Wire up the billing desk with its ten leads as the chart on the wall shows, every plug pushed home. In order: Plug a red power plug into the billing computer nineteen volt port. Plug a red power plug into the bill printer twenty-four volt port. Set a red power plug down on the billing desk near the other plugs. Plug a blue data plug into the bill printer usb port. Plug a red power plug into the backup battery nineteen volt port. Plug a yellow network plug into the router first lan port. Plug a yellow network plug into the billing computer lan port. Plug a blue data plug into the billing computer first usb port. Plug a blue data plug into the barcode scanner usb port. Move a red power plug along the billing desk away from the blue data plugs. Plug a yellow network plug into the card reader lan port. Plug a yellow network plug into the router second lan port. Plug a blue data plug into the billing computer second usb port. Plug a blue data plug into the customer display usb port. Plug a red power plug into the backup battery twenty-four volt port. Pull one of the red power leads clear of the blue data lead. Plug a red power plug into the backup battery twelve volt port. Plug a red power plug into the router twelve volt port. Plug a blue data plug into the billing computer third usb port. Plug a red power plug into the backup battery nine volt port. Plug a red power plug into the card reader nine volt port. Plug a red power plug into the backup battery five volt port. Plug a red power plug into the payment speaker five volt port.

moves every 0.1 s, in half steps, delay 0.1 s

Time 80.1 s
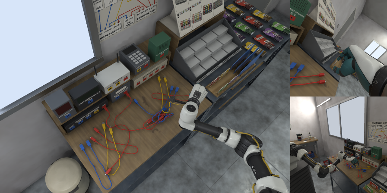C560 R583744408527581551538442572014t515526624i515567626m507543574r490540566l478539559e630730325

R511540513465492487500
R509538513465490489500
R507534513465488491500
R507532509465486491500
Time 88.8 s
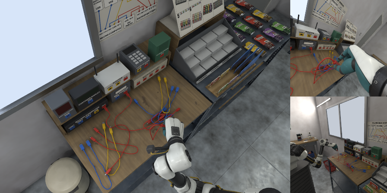C560 R531719341490592539509462592002t516534624i516557626m507545562r490543556l478542551e570749276

R455600476477494474500t502519493i503481492
R456600480477494474500t502521492i503478491
R458602480477494474500t503524490i505476489
R462602484477494474500t503526489i504473487
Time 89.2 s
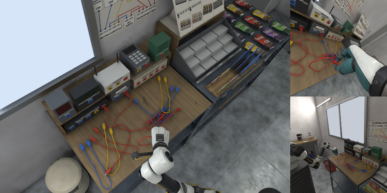C560 R523738337505597525500475597001t516535624i518557626m507545562r490543556l478542551e570751271

R467604487477494474500
R473598493479494474500
R480590498484494477500
R486578499486496481500
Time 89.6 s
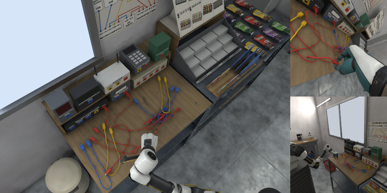C560 R517761335525596510493492599001t516535624i517557626m507545562r490543556l478542551e570751270

R494566499486498485500
R498550498489498489500
R500538498493498493500t503518493i502480492
R500522498t503511496i501487495
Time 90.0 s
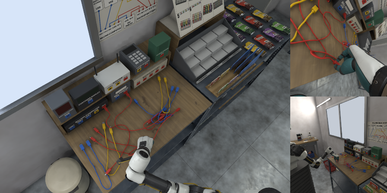C560 R516772335533594503491500600001t516535624i517557626m507545562r490543556l478542551e569750272

R500508498498500498500
hold
hold
hold
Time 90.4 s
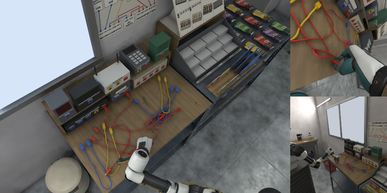C560 R516775335534594502491501600002t517534624i517557626m507545562r490543556l478542551e569750272

hold
Rt501509498i501491497
R502496498t500503499i500497499
Rt500499500i500501500
